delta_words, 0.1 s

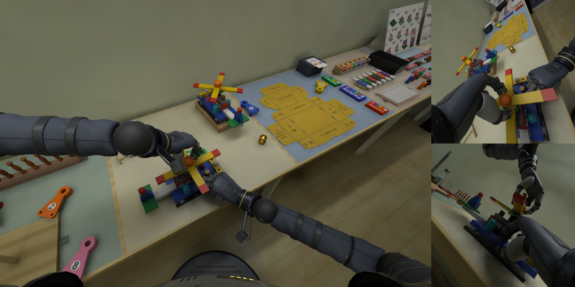R -43 588 269, -66 64 39, -55 -77 32, 11, tips 15 34 124, 23 59 125, 6 60 125, -10 40 66, -22 39 59. L -87 462 299, 0 100 0, -62 0 -78, 39, tips 15 -20 124, 24 -74 125, 6 -74 125, -10 -40 66, -22 -39 59. Base. Head 0 52. Camera 621, 0 78 62, 100 0 0

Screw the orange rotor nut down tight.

R right 1 down 10 tipnear 1 tipright 1 close 11t500503499i500499499m500486494r500500500l501500500 L right 1 away 2 ccw 25 close 1t500500500i500500500m500500500r500500500l500500500 B500500500 E500499
